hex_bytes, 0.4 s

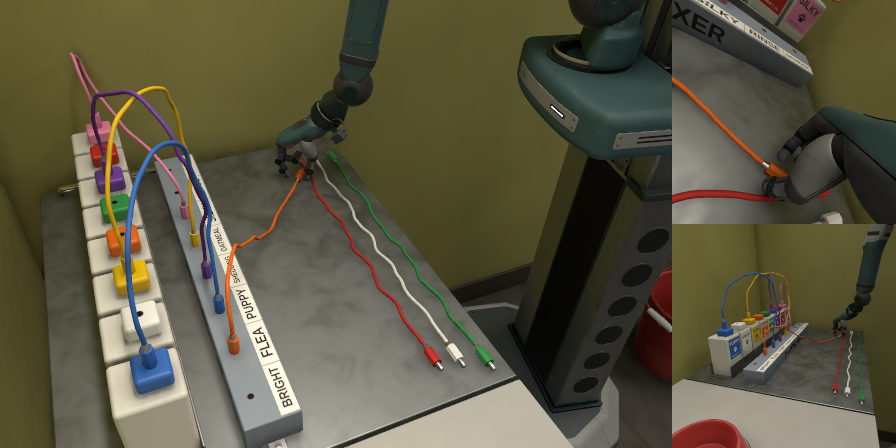R -77 711 1029, 0 100 -1, -98 0 21, 14, tips 15 26 125, 15 67 125, 6 43 74. Base. Camera 726, 1 64 77, 100 -1 0

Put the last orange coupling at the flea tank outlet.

8037FB807800800800F7D7FC8177F97FF7D9803800800800800800800
